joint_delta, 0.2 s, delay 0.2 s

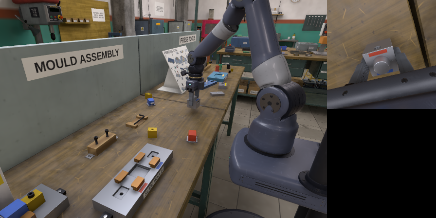R joints 31 34 97 0 50 -23, 412 -212 54, -1 0 -100, -15 -99 0, 50. Torso joints 524. Base. Camera 147 692 423, 40 -82 -41, -90 -44 1

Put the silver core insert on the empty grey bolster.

R473442510500544484490 B500500500
